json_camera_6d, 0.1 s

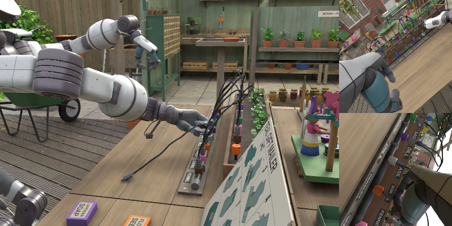R 137 69 1185, 63 40 -66, 77 -19 61, 0, tips 24 49 133, 28 65 135, 9 54 91. L -108 -215 1676, 0 96 28, -92 -11 38, 9, tips 24 -37 133, 26 -80 135, 9 -54 93. Base. Camera 499, -1 -96 -28
{"right": {"position": [0.137, 0.069, 1.185], "rotation": [-0.118, 0.897, 0.427, 0.766, -0.192, 0.614], "gripper": 0.000, "thumb": [0.024, 0.049, 0.133], "index": [0.028, 0.065, 0.135], "middle": [0.009, 0.054, 0.091]}, "left": {"position": [-0.108, -0.215, 1.676], "rotation": [-0.391, 0.261, -0.883, -0.920, -0.107, 0.376], "gripper": 0.009, "thumb": [0.024, -0.037, 0.133], "index": [0.026, -0.080, 0.135], "middle": [0.009, -0.054, 0.093]}, "base": [0.000, 0.000, 0.000]}

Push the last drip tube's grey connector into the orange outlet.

{"right": {"position": [0.136, 0.070, 1.185], "rotation": [-0.119, 0.897, 0.426, 0.765, -0.191, 0.615], "gripper": 0.000, "thumb": [0.029, 0.076, 0.114], "index": [0.034, 0.040, 0.115], "middle": [0.009, 0.054, 0.087]}, "left": {"position": [-0.108, -0.216, 1.676], "rotation": [-0.393, 0.262, -0.881, -0.919, -0.107, 0.378], "gripper": 0.009, "thumb": [0.024, -0.037, 0.133], "index": [0.026, -0.079, 0.135], "middle": [0.009, -0.054, 0.093]}, "base": [0.000, 0.000, 0.000]}
